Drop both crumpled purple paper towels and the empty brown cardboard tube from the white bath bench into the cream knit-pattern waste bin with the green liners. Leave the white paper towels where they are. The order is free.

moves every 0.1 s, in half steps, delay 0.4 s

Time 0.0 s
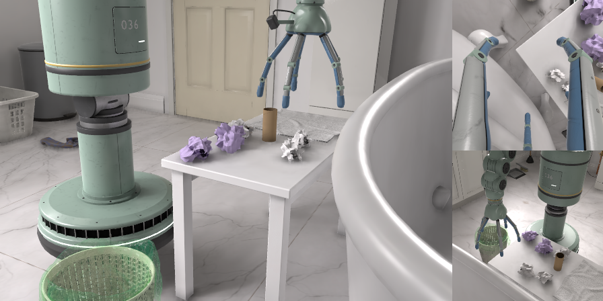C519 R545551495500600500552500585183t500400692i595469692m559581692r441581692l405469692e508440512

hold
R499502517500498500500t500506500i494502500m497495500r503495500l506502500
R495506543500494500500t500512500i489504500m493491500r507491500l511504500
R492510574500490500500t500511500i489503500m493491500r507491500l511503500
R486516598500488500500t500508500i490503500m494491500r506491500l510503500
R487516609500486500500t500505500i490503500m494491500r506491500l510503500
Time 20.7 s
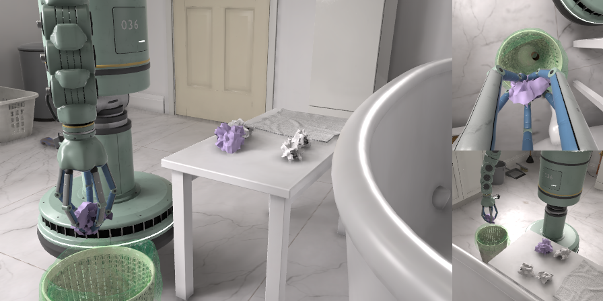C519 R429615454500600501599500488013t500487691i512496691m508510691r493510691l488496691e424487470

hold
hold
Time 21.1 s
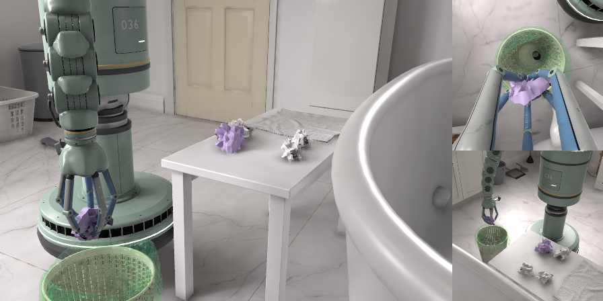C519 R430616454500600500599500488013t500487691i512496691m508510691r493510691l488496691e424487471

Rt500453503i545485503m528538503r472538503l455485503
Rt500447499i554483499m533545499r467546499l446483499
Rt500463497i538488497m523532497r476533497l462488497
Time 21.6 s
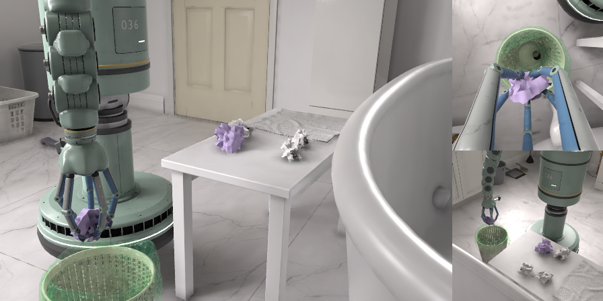C519 R430615454500600500599500488042t500471694i525492694m516522693r485521693l475492693e424487470

hold
hold
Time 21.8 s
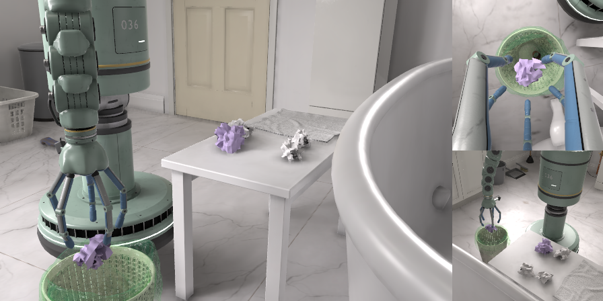C519 R430615454500600500599500488131t500428692i567478693m542557692r458557692l433478692e424487470

hold
hold
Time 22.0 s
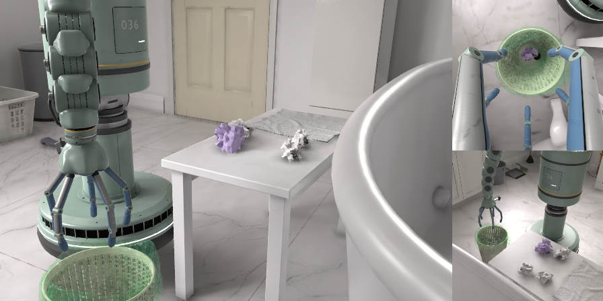C519 R430615454500600500599500488139t500424692i572477692m544561691r456561692l429477692e424487470

R502494501t500501500i499500500m499499500r501499500l501500500
R502472501t500496500i504499500m503504500r498503500l496499500
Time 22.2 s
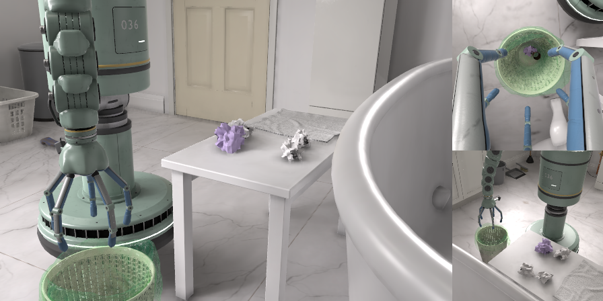C519 R430615454500600500599500488140t500424691i572477692m544561691r455562691l428477692e424487470

R505444504500498500500t500494500i506498500m504505500r496505500l494498500
R514418512503494500500
R524402518503490500500
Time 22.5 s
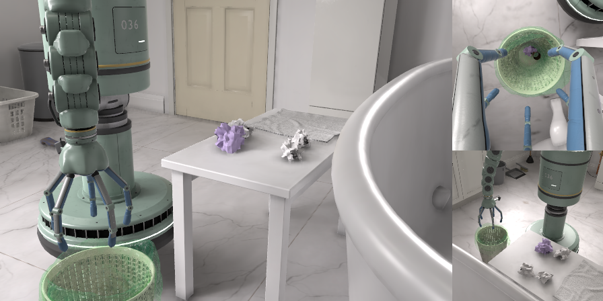C519 R430615454500600500599500488139t500424691i572477692m544561691r455561691l428477692e424486470

R534400528503486500500t500499500
R543408542503480500500
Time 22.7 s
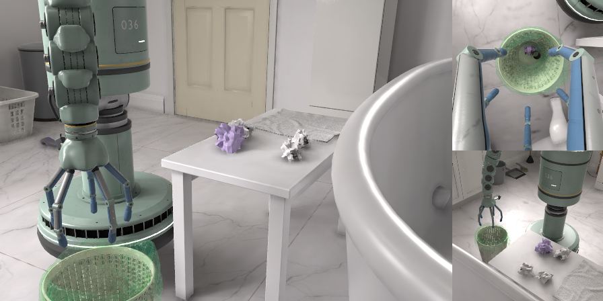C519 R430609455500600499599500489147t500420691i576475692m547565691r453564691l425476692e425480469

R553424552504476501500e568422537
R559436557504472501500e583436536
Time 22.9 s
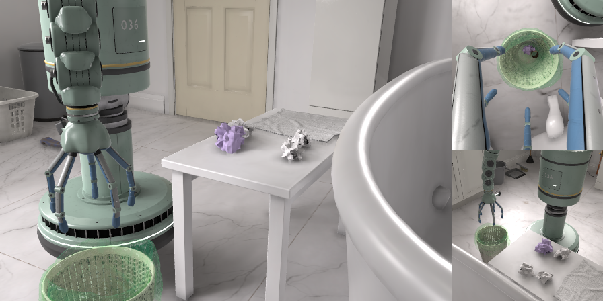C519 R433599456501600499600499492151t500419691i577475692m548566691r452566691l423475692e428469469

R568448562503470500500e592442533
R572454566503468500500
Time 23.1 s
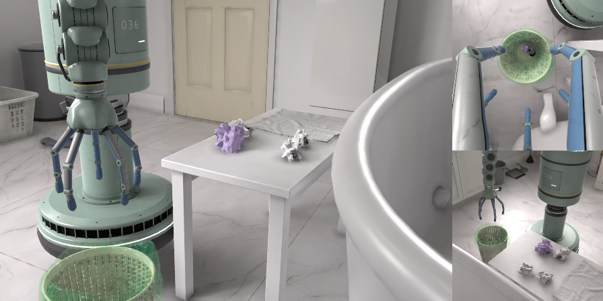C519 R436592460500600499600500497152t500418691i578475692m548566691r452566691l423475692e430464470

R579464577503466500500
R581472581502464501500
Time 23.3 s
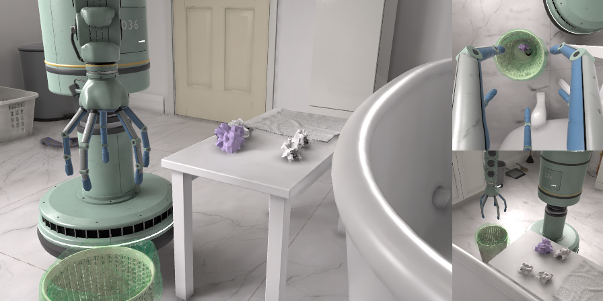C519 R443583466500600499600500509152t500418691i578475692m548566691r452566691l423475692e442452476

R584480584502464501500
R581486578502464501500
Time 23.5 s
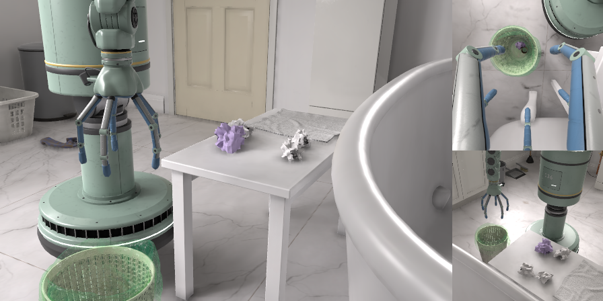C519 R450578472500600499598500519152t500418691i578475692m548566691r452566691l422475692e451447478

R582492580502464501500
R582496580502464501500
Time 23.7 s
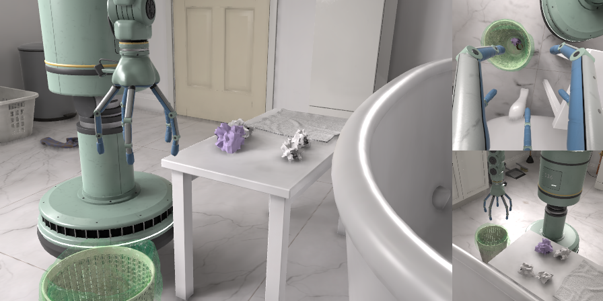C519 R459575481501600500595499532152t500418691i578475692m548566691r452566691l422475692e458443482

R581498581503462500500
R578498581503462500500
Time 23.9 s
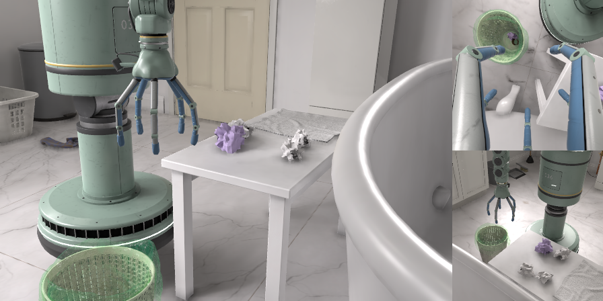C519 R467573489500600499590500544152t500418691i578475692m548566691r452566691l422475692e467442489

R574500586501464498500
R569500589501464498500
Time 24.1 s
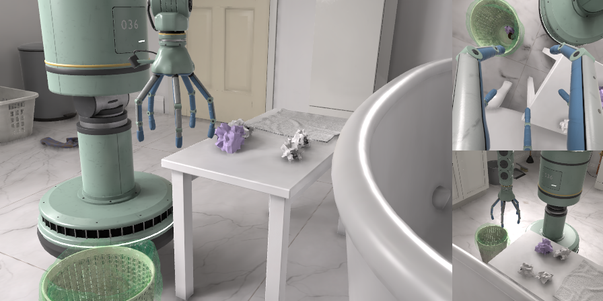C519 R476573497500600499583501555152t500418691i578475692m548566691r452566691l422475692e476441496

R562500594501464498500
R557500597501464498500
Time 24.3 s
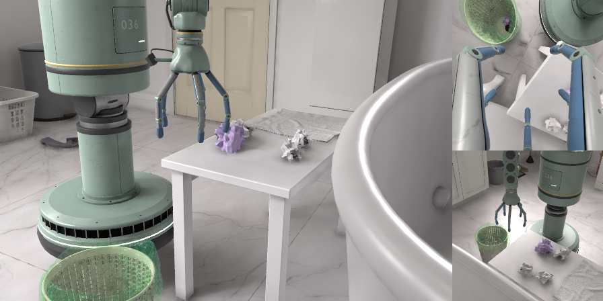C519 R482573503500600500577500564152t500418691i578475692m548566691r452566691l422475692e481441500

R550500602501464498500
R544500603501464498500
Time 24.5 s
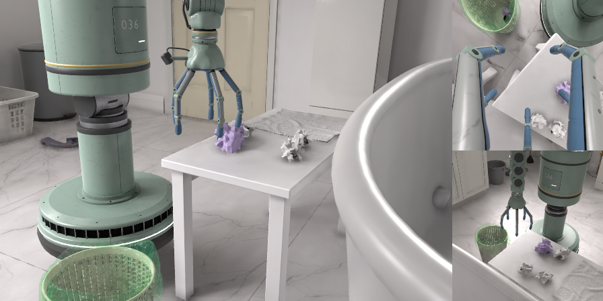C519 R491573514499600500566501575152t500418691i578475692m548566691r452566691l422475692e492441514

R535500595503468500500
R525500582503472500500
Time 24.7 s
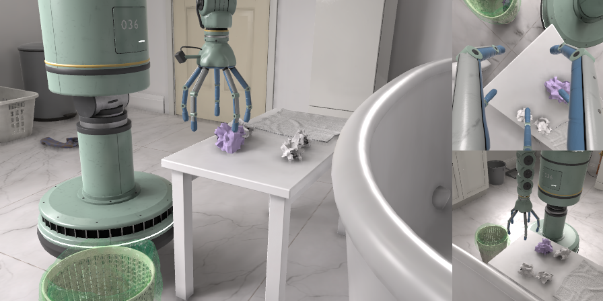C519 R496573522499600500558501582152t500418691i578475692m548566691r452566691l422475692e496441519

R515500563501478498500
R511500546501484498500
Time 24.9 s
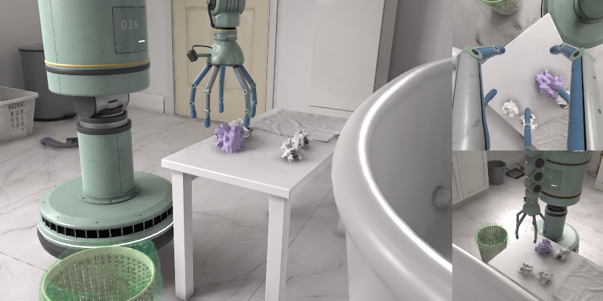C519 R502573535500600499544501590152t500418691i578475692m548566691r452566691l422475692e503441535

R507498526
hold
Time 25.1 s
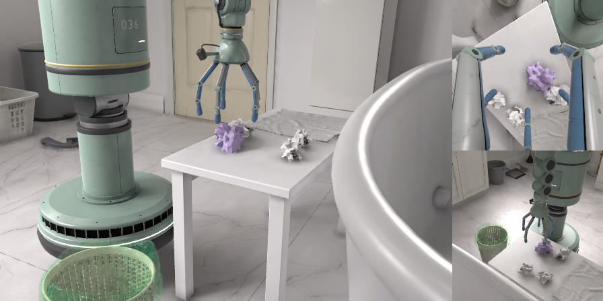C519 R505573544499600500534500594152t500418691i578475692m548566691r452566691l422475692e506441544

hold
hold
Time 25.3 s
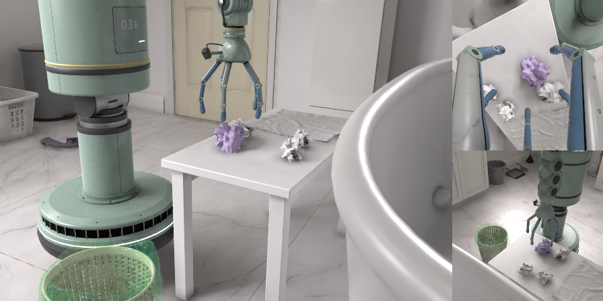C519 R506573548500600499529501596152t500418691i578475692m548566691r452566691l422475692e507441547

R497526503t500506500i497501499m497496500r503496500l504501500
R496552505
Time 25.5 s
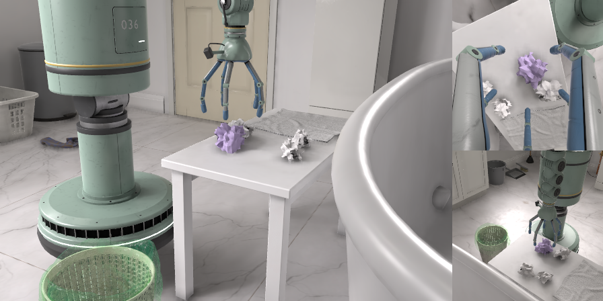C519 R507572551500600500527500596152t500418691i578475692m548566691r452566691l422475692e507441550

R496572505i496501500m497496500r503496500l504501500
R499574502i495502501m497496501r503496501l505502501
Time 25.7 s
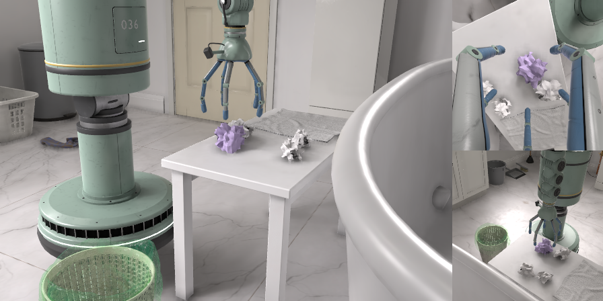C519 R507572551500600500528500596152t500418691i578475692m548566691r452566691l422475692e507441550

R500572500t500506501i488504501m493490501r507490501l512504501
R500564500t500501500i498501500m499499500r501498500l502501500
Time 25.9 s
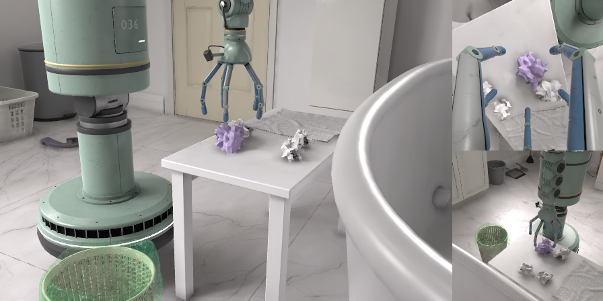C519 R506578551499600500528500596143t500423691i575476691m546563691r454563691l425476692e508446550

R505550504t500505500i496501499m498497499r502497499l503501499
R503534500t500508499i493502499m496495499r504495499l506502499
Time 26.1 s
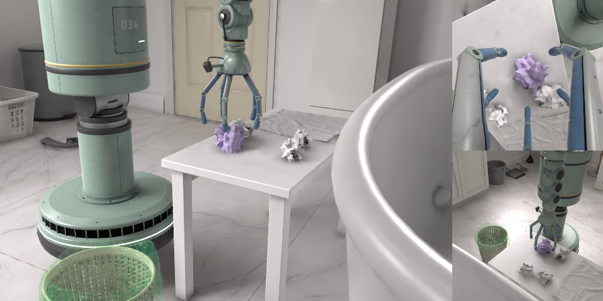C519 R506586552499600501528500596139t500424691i573476692m544561692r456561692l428476692e509454550

R497516495t500510500i489503500m493491500r507491500l510503500
R499504492t500509500i488504500m493490500r507490500l511504500
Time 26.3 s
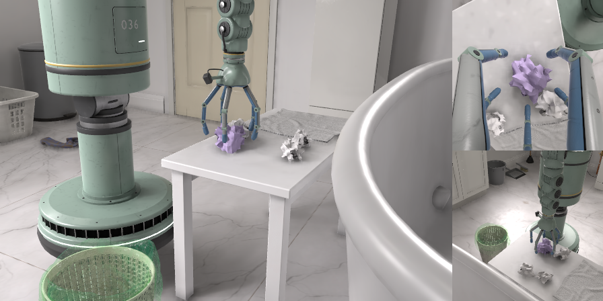C519 R506593552499600501528500596128t500427692i566479692m540556692r459556692l434479692e508462550

Rt500507500i488504500m493490500r507490500l511504500
Rt500506500i489504500m493490500r507490500l511504500
